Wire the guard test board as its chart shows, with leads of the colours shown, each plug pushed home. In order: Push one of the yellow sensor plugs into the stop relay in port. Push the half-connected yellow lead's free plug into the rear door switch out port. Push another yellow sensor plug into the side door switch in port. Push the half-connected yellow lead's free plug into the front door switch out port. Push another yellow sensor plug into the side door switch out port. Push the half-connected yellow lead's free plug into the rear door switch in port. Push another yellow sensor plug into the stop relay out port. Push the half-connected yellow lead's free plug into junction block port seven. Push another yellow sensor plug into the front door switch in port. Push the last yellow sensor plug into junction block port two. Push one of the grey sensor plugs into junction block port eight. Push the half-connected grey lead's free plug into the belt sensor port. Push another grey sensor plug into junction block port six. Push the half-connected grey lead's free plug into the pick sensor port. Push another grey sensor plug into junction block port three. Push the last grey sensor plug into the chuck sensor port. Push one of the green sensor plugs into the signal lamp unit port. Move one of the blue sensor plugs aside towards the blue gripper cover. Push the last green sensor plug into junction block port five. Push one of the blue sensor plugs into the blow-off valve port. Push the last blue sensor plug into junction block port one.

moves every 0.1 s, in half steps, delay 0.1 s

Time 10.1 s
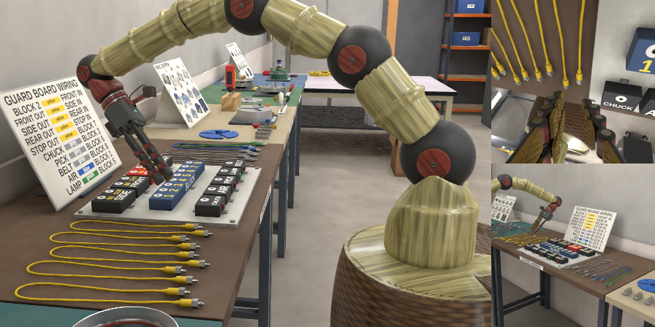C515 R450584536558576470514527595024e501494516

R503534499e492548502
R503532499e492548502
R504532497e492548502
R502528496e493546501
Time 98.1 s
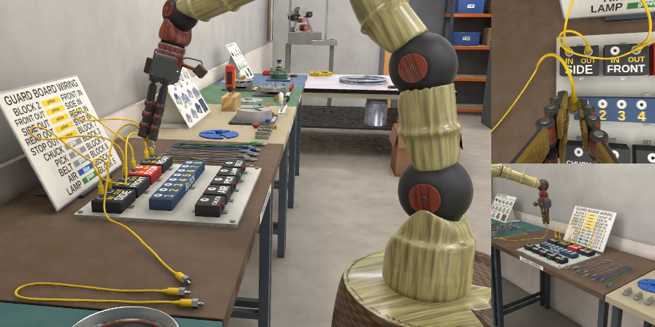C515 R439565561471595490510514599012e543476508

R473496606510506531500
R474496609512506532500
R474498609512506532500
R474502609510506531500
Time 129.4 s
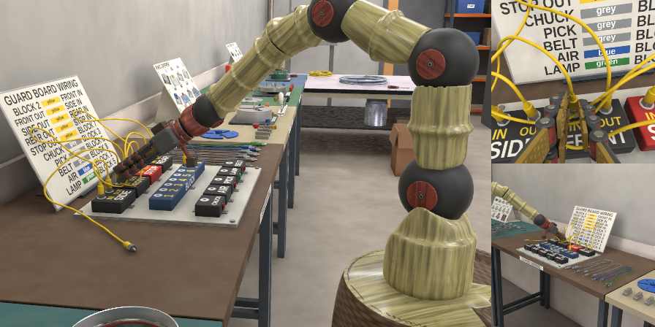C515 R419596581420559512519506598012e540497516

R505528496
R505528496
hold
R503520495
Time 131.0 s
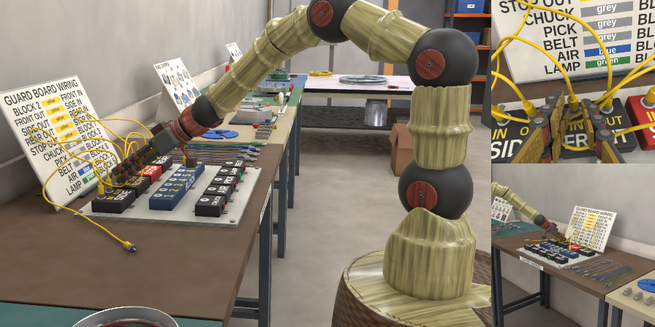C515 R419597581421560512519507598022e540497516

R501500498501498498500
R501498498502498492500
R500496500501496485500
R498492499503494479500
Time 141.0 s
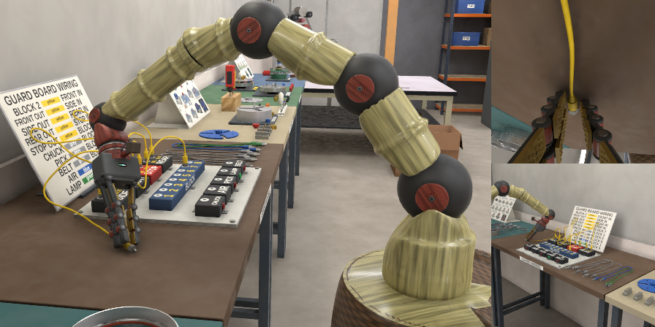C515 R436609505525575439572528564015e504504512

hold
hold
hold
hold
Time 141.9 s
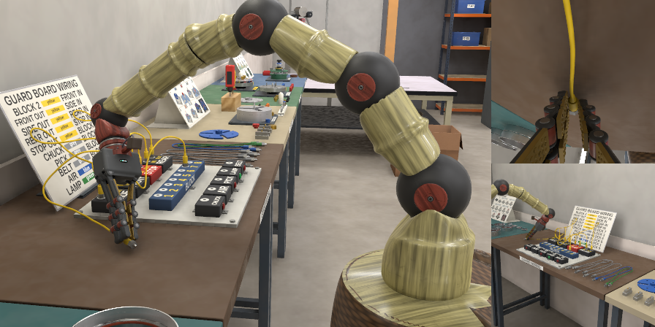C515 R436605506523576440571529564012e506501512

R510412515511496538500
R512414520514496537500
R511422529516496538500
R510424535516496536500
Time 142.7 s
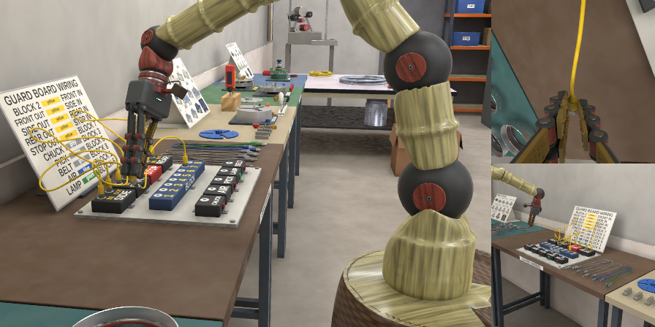C515 R440574518484588456548546575012e539476503

R516464566523494533500
R516472570523494533500
R517480573526496532500
R516486575527496531500
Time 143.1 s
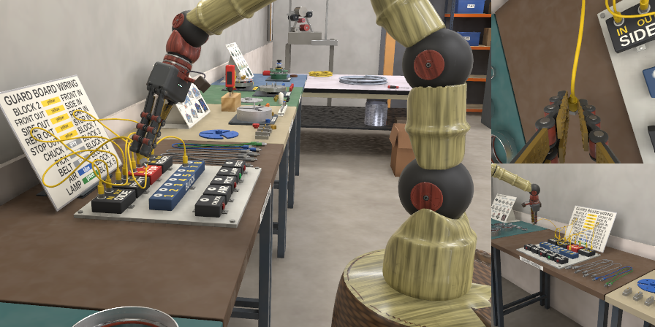C515 R442567532464588468534544583012e551471500

R516494575527496531500
R514498574527498531500
R515506572528498529500
R514510569528498527500
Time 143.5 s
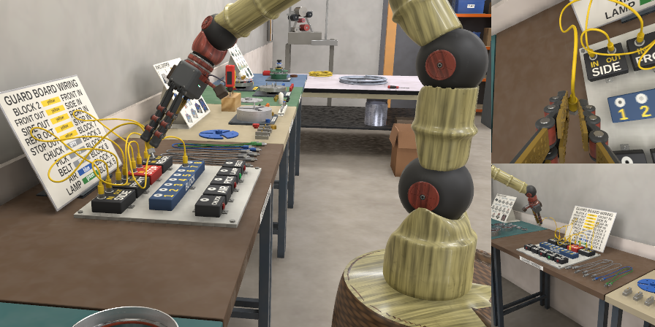C515 R445566547446582482522535591012e559470499

R514516562528500524500
R511520554525500521500
R510526544523500520500
R509530537523500517500
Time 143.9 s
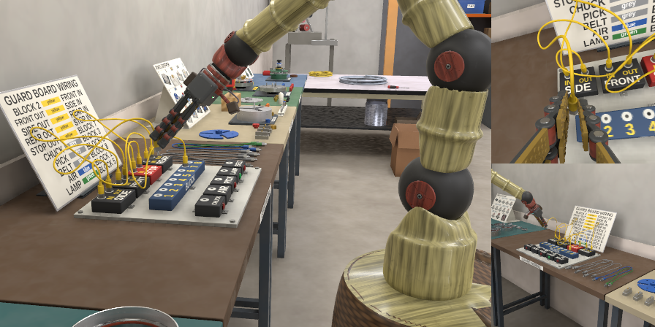C515 R447569561432573496516520597012e563471499

R507534529521500516500
R506538522519502515500e497524505
R506546515517502514500e495526509
R505552507515502510500
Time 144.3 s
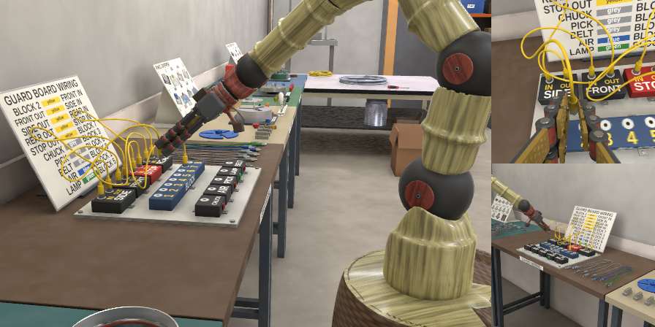C515 R449577568424565506514508599012e563476500

R504554502510500508500
R503548499
R503530499502500501500
R501508498
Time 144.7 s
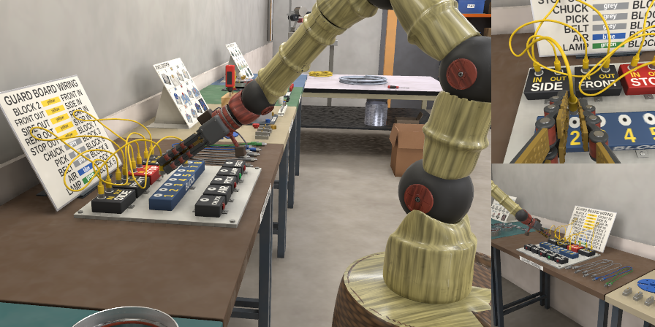C515 R449588569421560511514502599012e561482502

hold
hold
hold
R504508497
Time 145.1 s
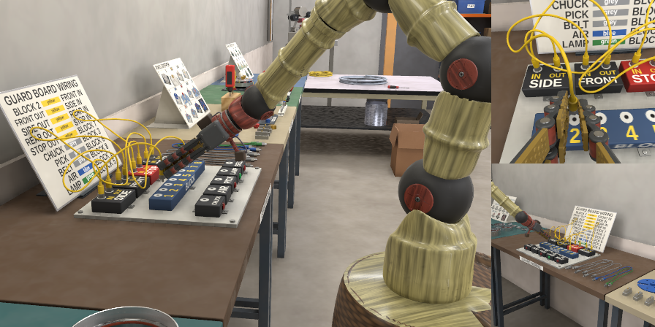C515 R449590569421561511515501599012e561483502

R504516497502500501500
R504518497
R504514497
R504510497
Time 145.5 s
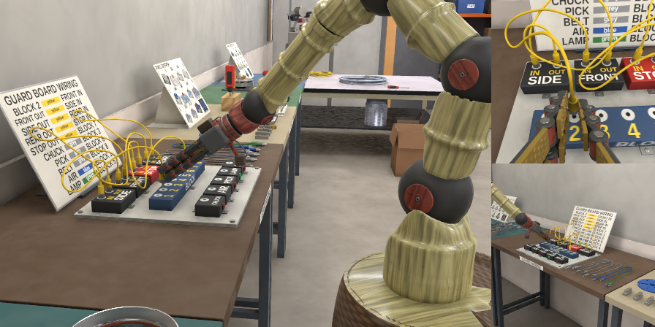C515 R449593569421560511514500599012e561484503

R504508497
R503506499
R504508497
R504508497
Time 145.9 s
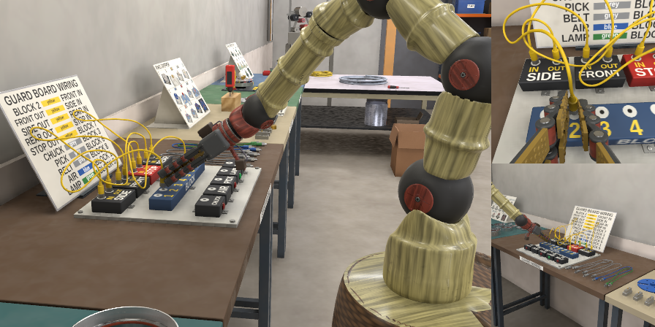C515 R449595569421560511515500599012e560486503

hold
hold
R504510497
R504518497
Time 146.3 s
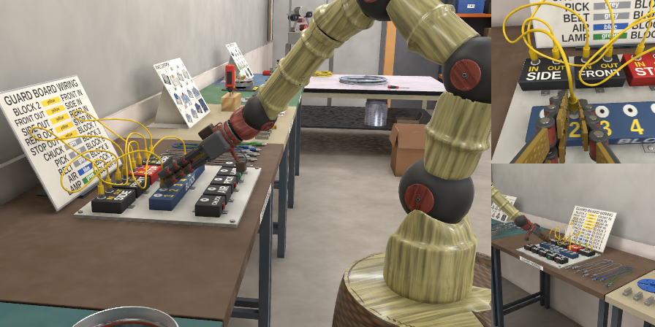C515 R449595569420559512514500599012e560486503

R504522497498502499500
R504526497
R504526497
R504516497
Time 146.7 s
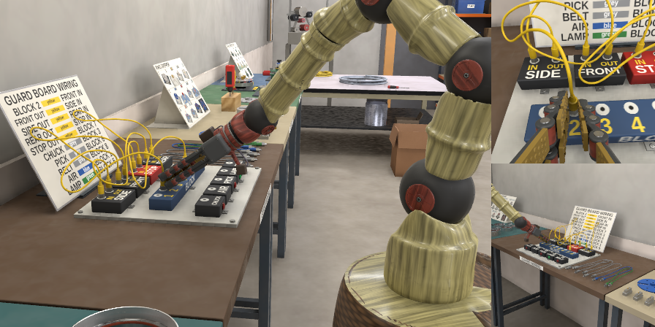C515 R449597569420558512515501599012e560488504

R504510497
R504502497
R502496496
R502492496
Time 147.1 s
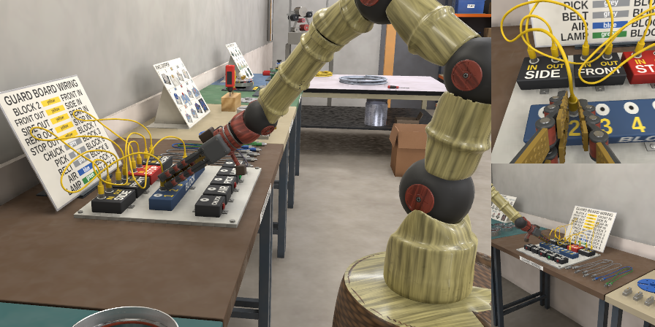C515 R449597569420559512515501599012e560488504

hold
hold
R504492497502498501511
hold
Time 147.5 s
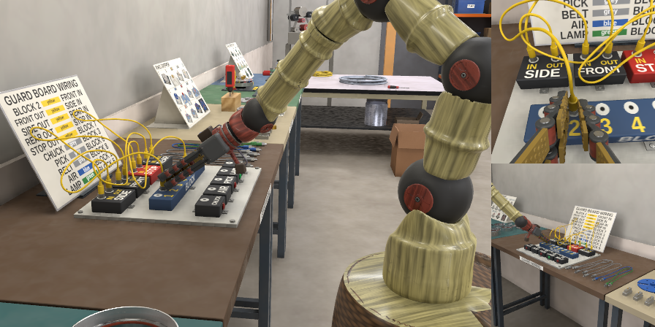C515 R449597569421560512516501599012e560487503

hold
hold
hold
hold
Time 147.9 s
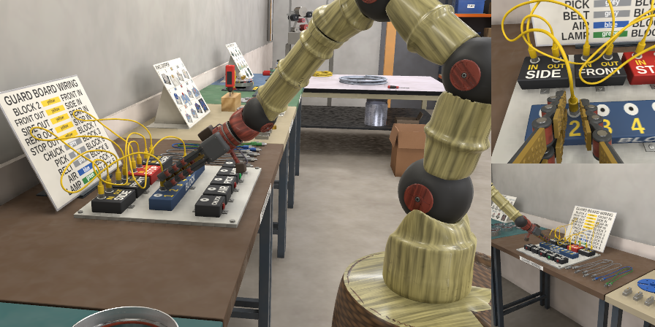C515 R450596569421560512515500599021e560487503

hold
R511488497
R521478495
R532462495
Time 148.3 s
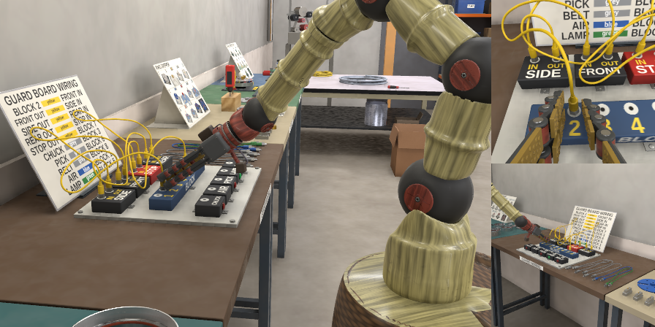C515 R450596569421560511515500599023e560486503

R538452493498500499500
R535442494497500494500
R525434496492500489500
R515438497493500484500
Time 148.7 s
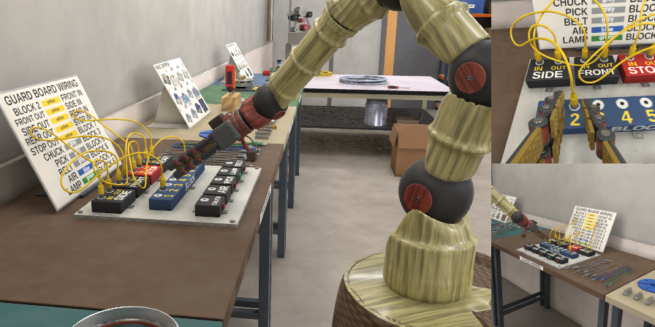C515 R457587568422561511515501599023e566481498

R509446496491498484500
R506452489492498482500
R504454484490498481500
R503458474490498481500
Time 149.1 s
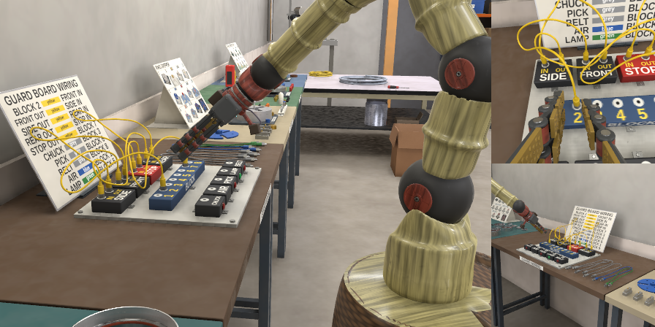C515 R459576567429570507515505599023e568473496

R501464464490500481500
R498470453489500478500
R496472445489500478500
R493478439488498475500
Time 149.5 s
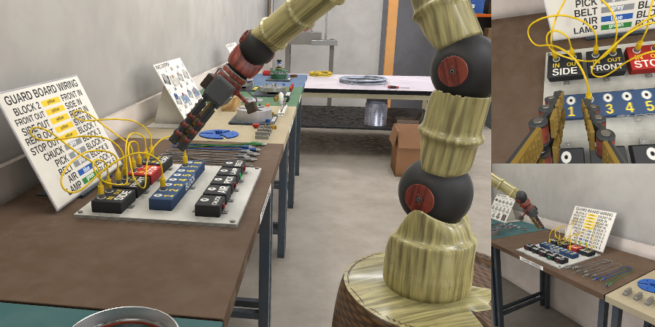C515 R459569560439579502515510598023e569469493

R490482431486498472500
R487486420486500467500
R486486413485500465500
R486486405484500462500
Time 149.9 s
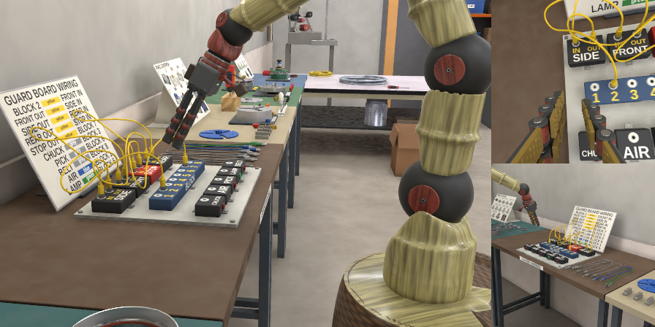C515 R456566547456589494518515597023e566467492

R486484405484500462500
R486486405484500462500
R484486404484500462500
R485490403485500460500
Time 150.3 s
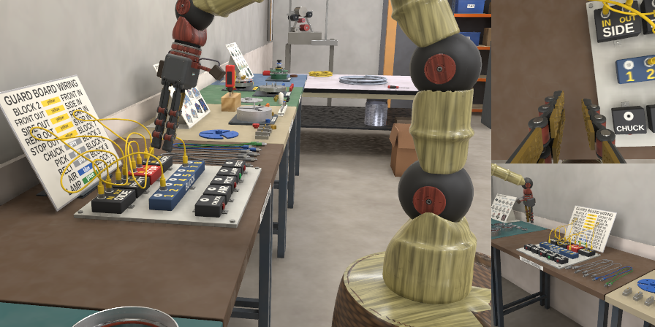C515 R453563528481597486523519596023e557468493

R485490403485500460500
R485490403485500460500
R485488403485500460500
R486490401487500461500
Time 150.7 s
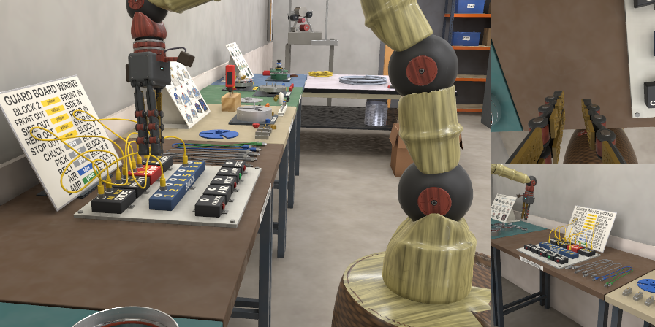C515 R450562509508597477529520594023e542472493

R487492404487502461500
R488492418491500467500
R492494436493500476500
R498494462493500487500
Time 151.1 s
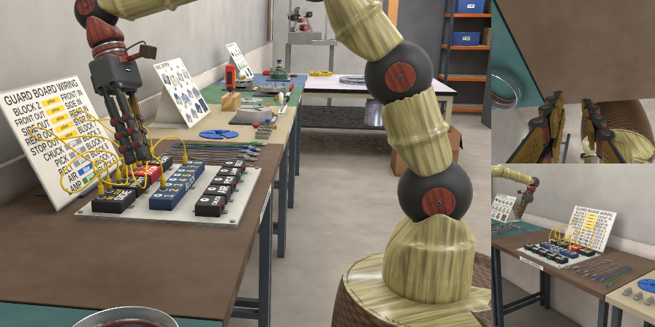C515 R446560490533590471535517592023e526479491

R503496486496500495500
hold
R503498499
hold
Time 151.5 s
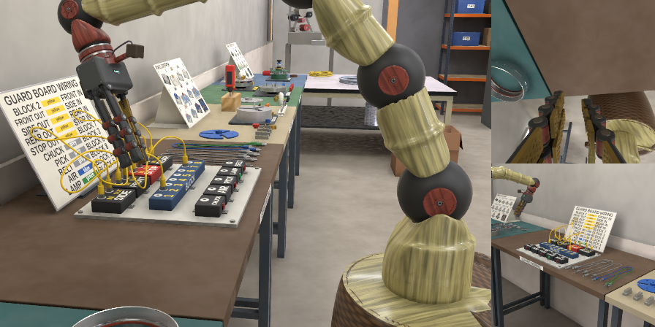C515 R446560486538587469535517592023e522481490

hold
R501498498
hold
R503498499
R504498497
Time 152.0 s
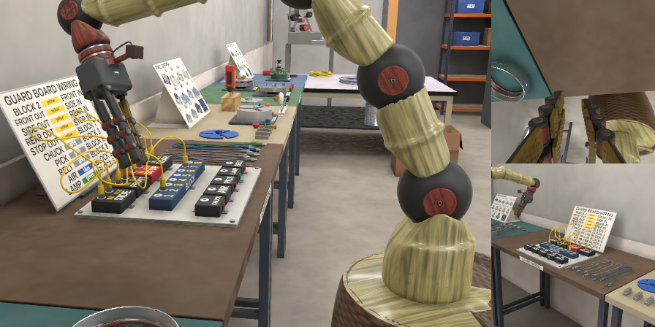C515 R445560486538587469535518592023e522481490

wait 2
B500499500
B498496500
B496491500
B494486500
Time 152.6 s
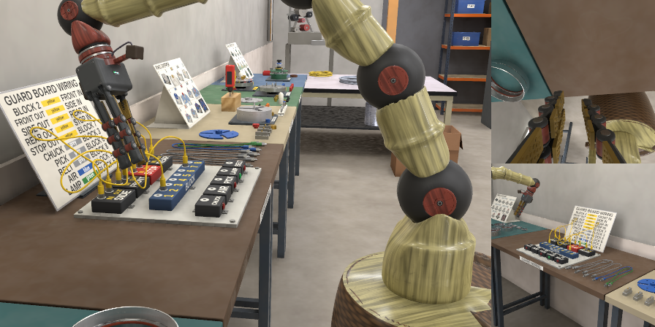C515 R445560486538587469535517592023e522481491

B493481500
R501498503 B491477500
B489472500
B486467500
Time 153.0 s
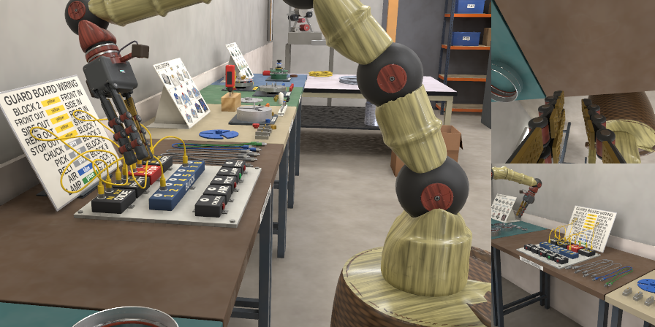C515 R447560494538587469535517592023e523481499

B485463500
B483459500
B482456500
B480452500
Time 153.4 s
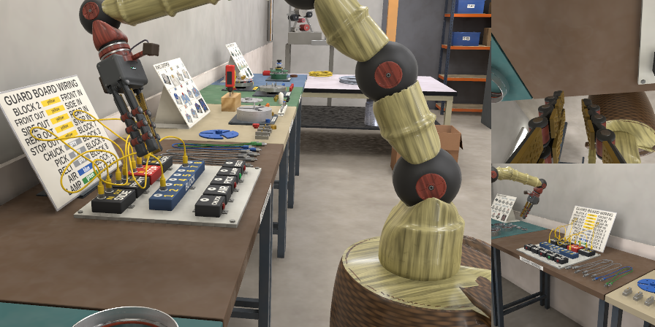C515 R449560509538587469535517592023e526481514

B479449500
B478446500
B477443500
B476441500
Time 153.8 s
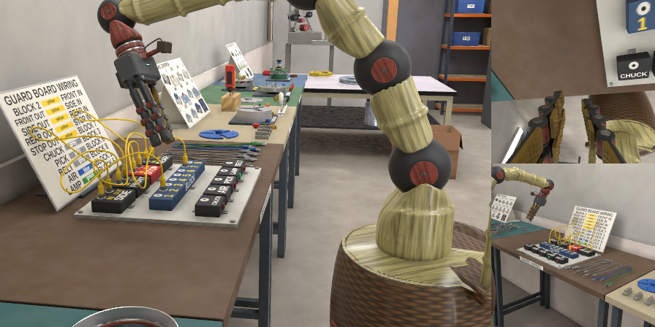C515 R453560531538587469535517592023e529481536

B475439500
B475437500
B474436500
B474436500
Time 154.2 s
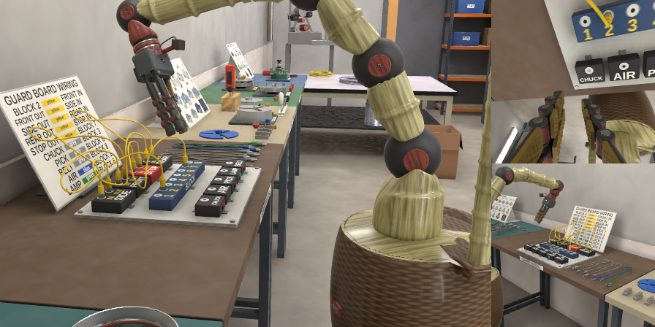C515 R457560558538587469535518592023e533481563

B474436500
B474435500
B474435500
B474436500
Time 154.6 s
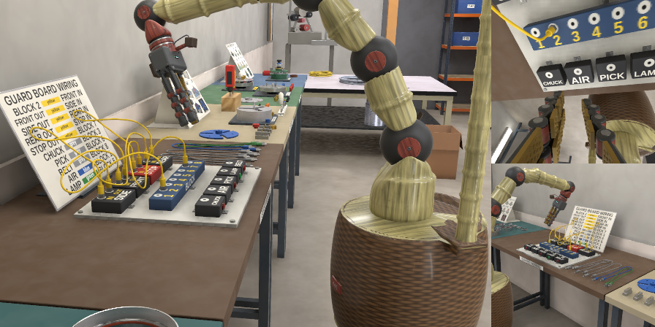C515 R461560586538587469535518592023e538481591

B475438500
B475440500
B476442500
B477443500
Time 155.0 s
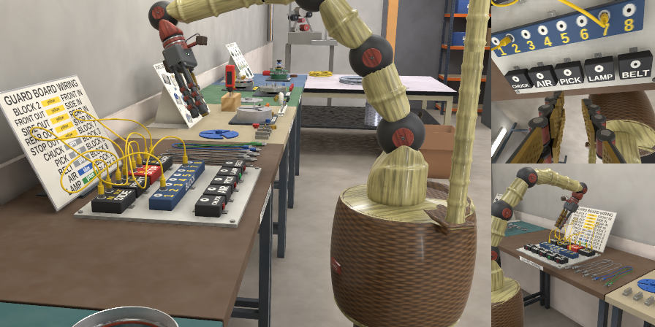C515 R465560614538587469535518592023e542481618

B478446500
B479449500
B481452500
B482456500
